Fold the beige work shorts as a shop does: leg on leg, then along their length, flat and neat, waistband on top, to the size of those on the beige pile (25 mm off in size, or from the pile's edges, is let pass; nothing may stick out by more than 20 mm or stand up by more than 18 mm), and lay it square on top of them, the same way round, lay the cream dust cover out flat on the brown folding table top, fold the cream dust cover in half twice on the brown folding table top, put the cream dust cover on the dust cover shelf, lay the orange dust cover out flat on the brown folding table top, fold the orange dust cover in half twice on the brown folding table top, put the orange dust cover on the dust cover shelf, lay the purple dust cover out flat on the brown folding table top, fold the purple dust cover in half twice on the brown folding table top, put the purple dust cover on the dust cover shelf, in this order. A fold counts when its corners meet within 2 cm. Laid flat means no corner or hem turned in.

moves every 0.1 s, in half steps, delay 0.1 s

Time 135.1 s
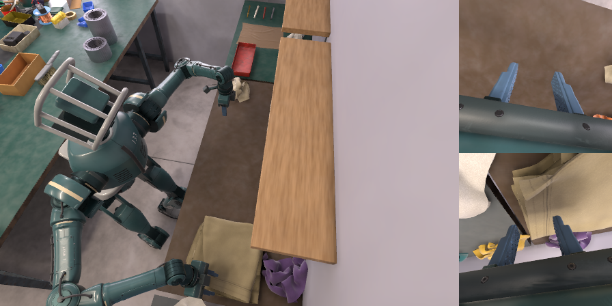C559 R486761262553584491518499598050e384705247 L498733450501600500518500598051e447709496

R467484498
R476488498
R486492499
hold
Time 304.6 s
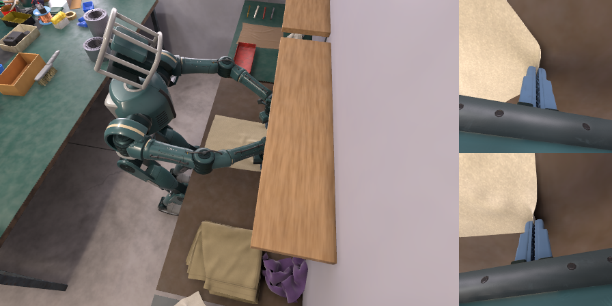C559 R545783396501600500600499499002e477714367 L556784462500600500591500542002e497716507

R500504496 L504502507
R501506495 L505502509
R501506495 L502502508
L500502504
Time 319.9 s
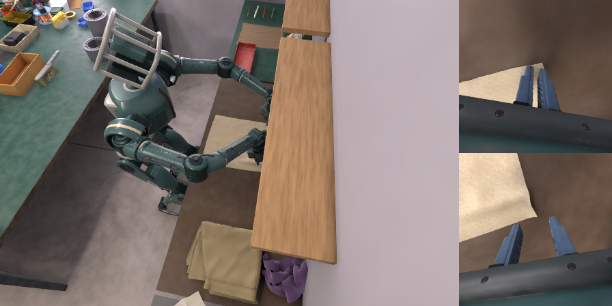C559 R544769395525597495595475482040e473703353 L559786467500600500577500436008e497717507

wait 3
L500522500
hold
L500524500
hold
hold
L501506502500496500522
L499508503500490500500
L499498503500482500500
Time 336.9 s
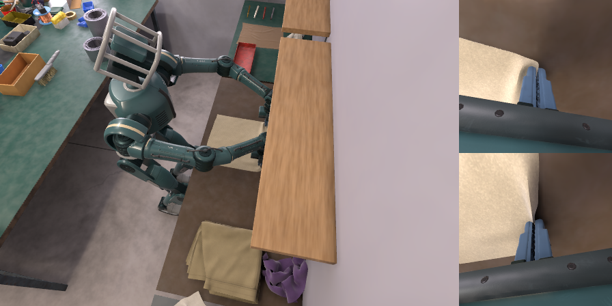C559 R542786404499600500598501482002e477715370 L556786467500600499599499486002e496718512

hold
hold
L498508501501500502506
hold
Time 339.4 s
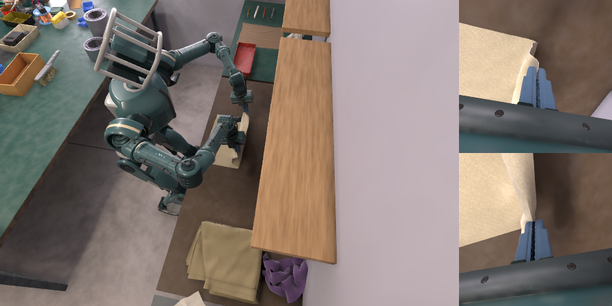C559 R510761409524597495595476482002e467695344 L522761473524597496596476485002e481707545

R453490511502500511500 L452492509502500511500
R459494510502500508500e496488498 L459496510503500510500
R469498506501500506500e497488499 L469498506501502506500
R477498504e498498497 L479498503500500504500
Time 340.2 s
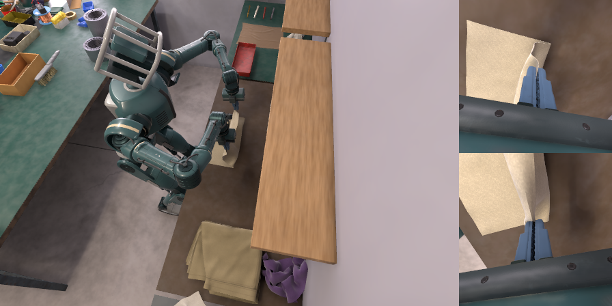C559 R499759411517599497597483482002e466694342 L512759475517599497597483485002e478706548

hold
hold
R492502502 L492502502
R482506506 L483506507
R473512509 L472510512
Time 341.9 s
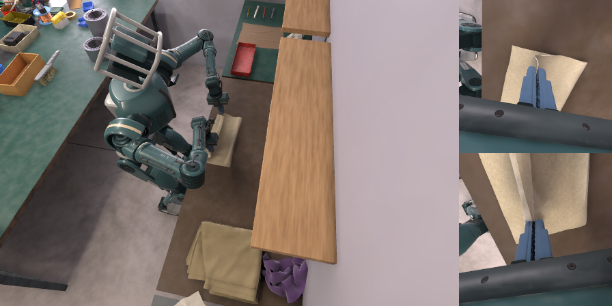C559 R478777417521598496596479482002e470704347 L491776482520598496596479484002e467712558

R488530503500500496500e508514514 L487532505500498496500
R492524502500500496500 L492524502
R497516502 L497516502501500497500
R498508501499500498500 L500508500
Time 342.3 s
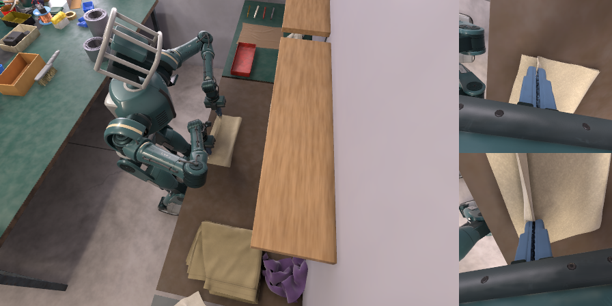C559 R476782418523597495595476482002e471706349 L488782483523597497596477484002e467715558

hold
hold
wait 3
L501500502
hold
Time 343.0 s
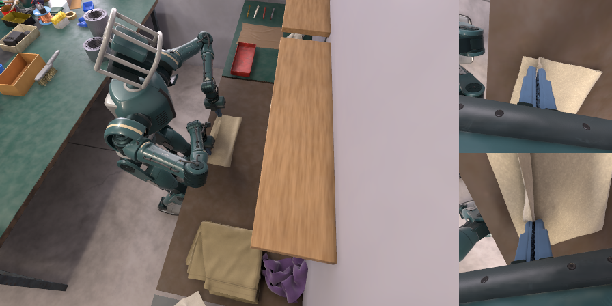C559 R475783418524597495595475482002e471707349 L488783483524597497596476484002e467715558

hold
hold
R510492497 L511492498
R522482494501500502500 L523482496498500501500
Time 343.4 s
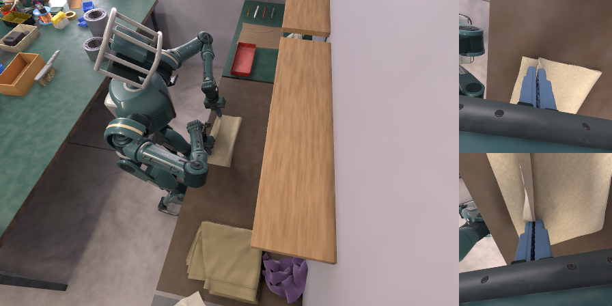C559 R476782418524597495595475482002e471706349 L489782483524597497596476484002e467714558

R534472492 L537472492499500503500
R542464489501500502500 L548466491
R547460489500498504500 L551462489501500502500
R547458489 L550460487501500502500
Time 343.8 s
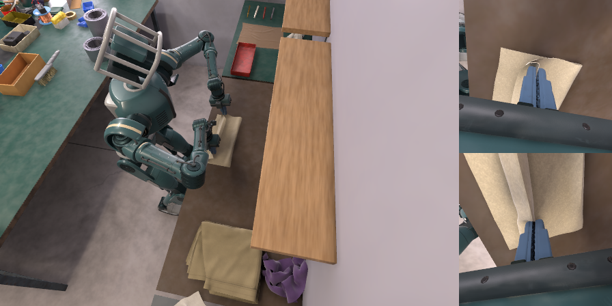C559 R485775416522597496596478482002e469701346 L498775481522598496596478484002e470712556

R546458487 L550460487
R549458488 L550458487
R549458488 L549458488
R549460488501500497500 L549460488499500498500e520478482
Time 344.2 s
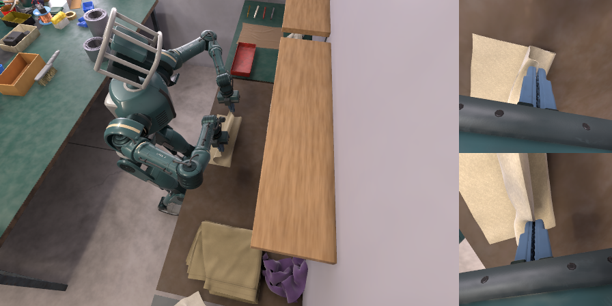C559 R495766414521598496596478483002e468696344 L509766479521598497596479484002e475709552

R549458488e495476499 L550460487
R549458488498500497500 L549458488500500496500
R545462490 L543462491
R536468491 L537468492
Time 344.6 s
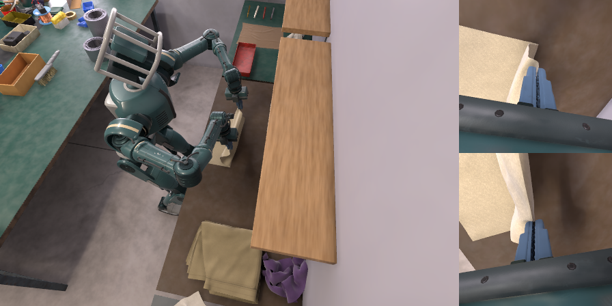C559 R506757411523597495596476483002e467692344 L520757476523597496596477484002e478705548

R528476493501502497500 L528476493
R520484495 L519482493499500498500
R510492497 L510490497
hold
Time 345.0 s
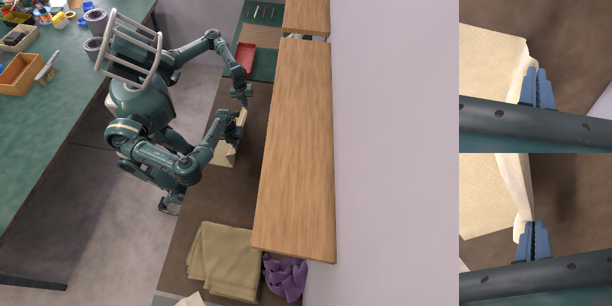C559 R510753410524597495595475482002e467691344 L524753475524597496596476484002e480703546

hold
R500500500
hold
L498502501
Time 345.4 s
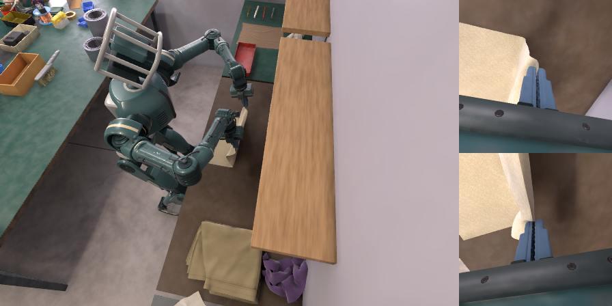C559 R510753410524597495595475482002e467691344 L524753475524597496596476484002e480703546

R494506501 L492508502
R484514505 L486514504
R475522505 L478522506
R471528505 L470526508
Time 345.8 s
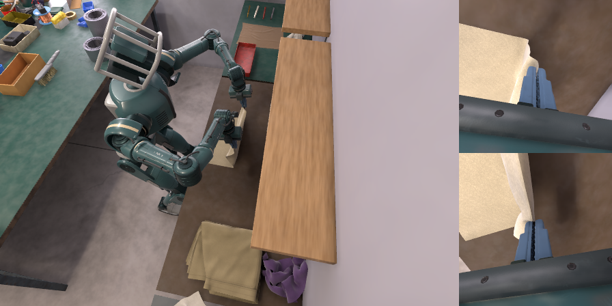C559 R507756411524597495595475482002e467692344 L521756476524597496596476484002e479704548

R468530505 L467528507
R466530506 L467528507
R469528506e502508499 L468528509
R469528506e503508501 L468528509
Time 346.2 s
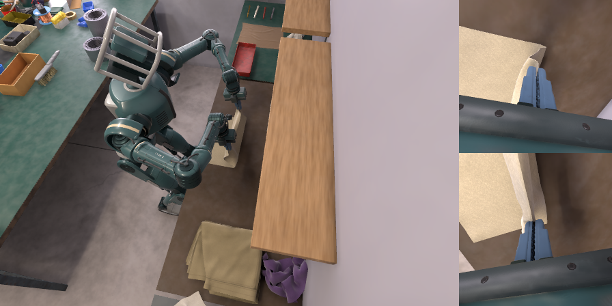C559 R500762412524597495595475482002e467694343 L514762477524597496596476484002e476707551

R467530507e503510501 L467530507
R467530507e503514501 L470530508
R469528506e504512507 L470530508501500502500
R469528506 L470530508
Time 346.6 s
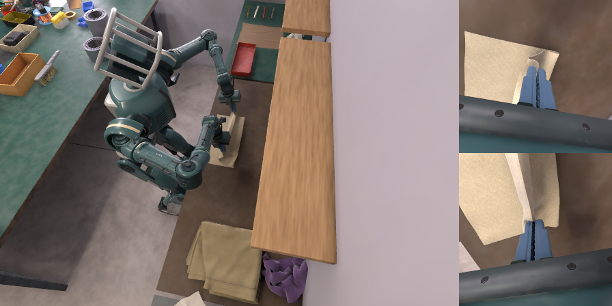C559 R493769413525597495595475482002e468697344 L507769479524597496596476484002e473709553

R469528506 L468530509
R469528506 L468528509
R467528507 L470528508
R466528506 L470528508
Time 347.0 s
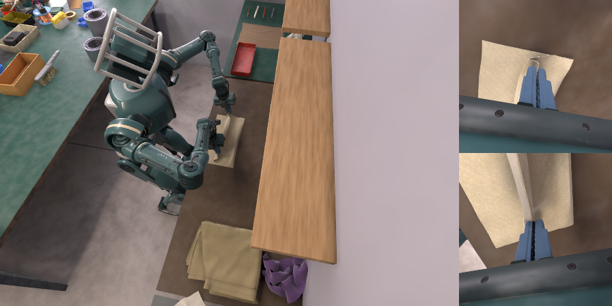C559 R486775415524597495595475482002e469701345 L500775480523597496596476484002e470712556

R468528505 L467530507
R469526506 L468528509
R472524507 L474524508
R475522505 L478522506
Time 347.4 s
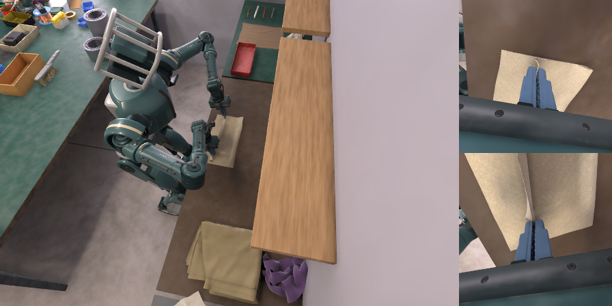C559 R480781416524597495595475482002e470705347 L494781482523597496596476484002e468714557

R481516504 L482518506
R488510503 L489512504
R494506501
L497502502
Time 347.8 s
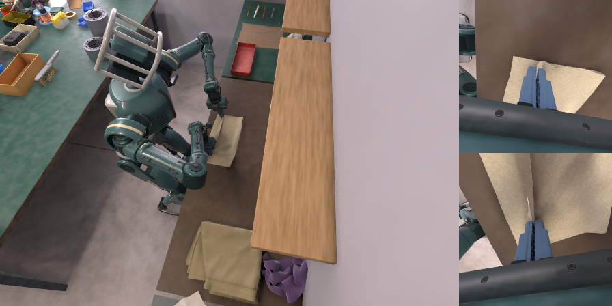C559 R477783417525597495595475482002e470707348 L491783483524597496596476484002e467715558

L498502501
hold
R499500498498500501520 L500502500500500500520
hold
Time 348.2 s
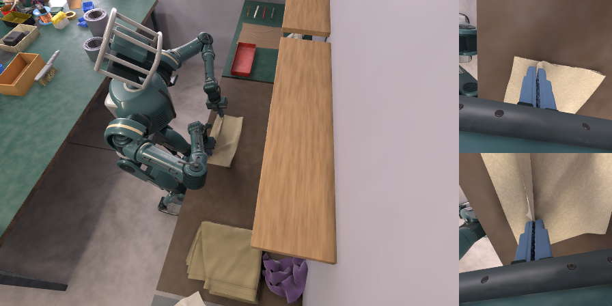C559 R477783417524597495595475482005e470707348 L491783483524597496596476484005e467715558

hold
hold
hold
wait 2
R497500499502500503500 L497500502502500503500
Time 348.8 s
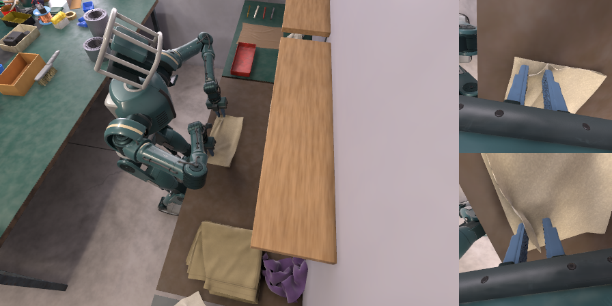C559 R476783417524597495595475482022e470707348 L491784483524597496596476484022e467716558

R492500498502500508500 L492500502502500508500
R486500496503500512500 L488498503503500512500e505492497
R481500495505500516500 L484498505503500517500e508488493
R480500493506500518500 L482500506504500519500
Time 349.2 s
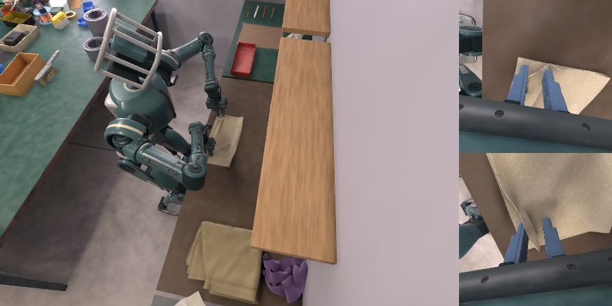C559 R474783416517598496597482482022e469707345 L489783483517599497597483484022e468714557

R478500494504500519500 L481500504504500519500
R476500495503500517500 L481500504503500517500
R475500493504500514500 L478498506504500514500
R477496492504500514500 L479496503504500514500
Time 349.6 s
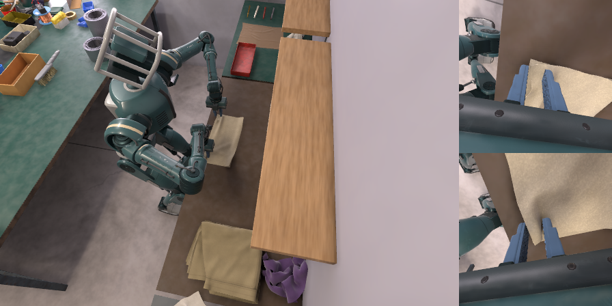C559 R469783415504600499598496482022e467708342 L485783484504600500599496484022e468713557

R483492494503500512500e493492488 L483492503503500512500
R493484495502500508500 L492486502501500509500
R501478497 L497478499
R503474498 L501476497
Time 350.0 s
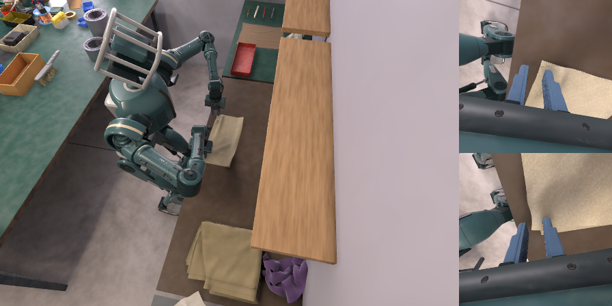C559 R467781413497600501598503482022e466706340 L482781485496600501599504484022e469712557

R505474497 L502474496
R506474499 L503474498
R507476500 L503476498
R509478499 L505478497
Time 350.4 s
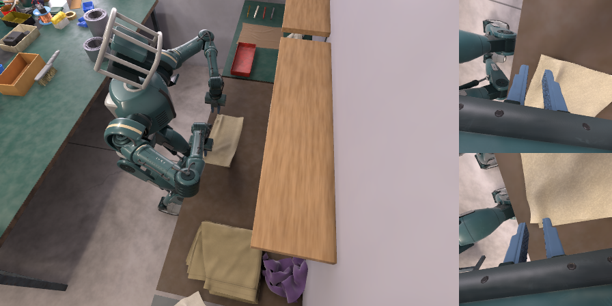C559 R468775413497600501598503482022e465702339 L482775484496600501599504484022e469710557

R508480498 L505480497
R503484498 L503486498
R504490500 L502490499
R503494501
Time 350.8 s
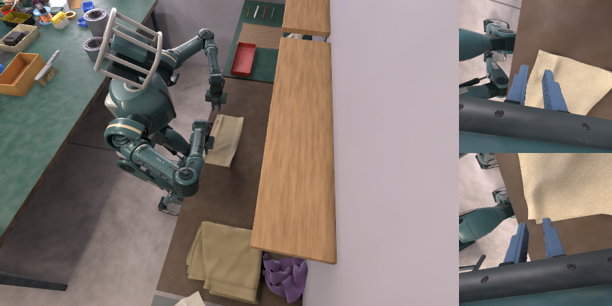C559 R469771413497600501598503482022e465701338 L483771484496600501599504484022e470709557

hold
hold
L500500500
R500502500500500500478
R500508500
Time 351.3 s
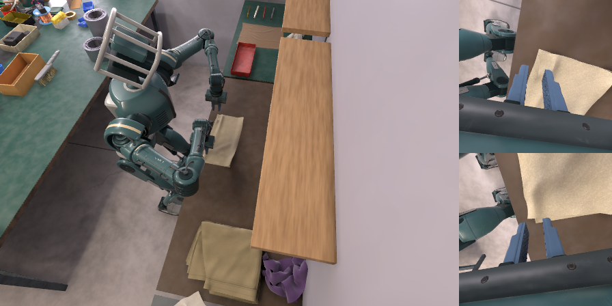C559 R469771413497600501598503482022e465700338 L483771484496600501599504484022e470709557

R498516501499500498500
R498526501
R498532501498500497500
R500534500498500497500
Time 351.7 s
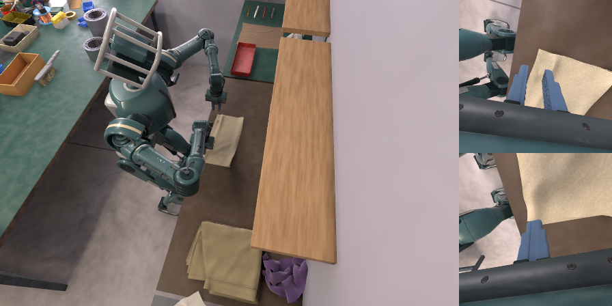C559 R469775413498600500598502481000e465703339 L483771484496600501599504484022e470709557

R498534501498500497500
R498532501e505510509
R500526500
R502518499
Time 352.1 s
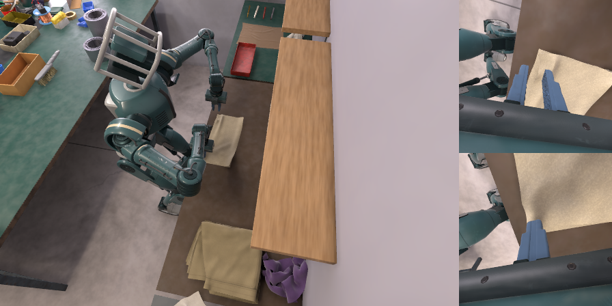C559 R469782413500600499598500482000e466706341 L483771484496600501599504484022e470709557

R500514500
hold
R500502500
hold
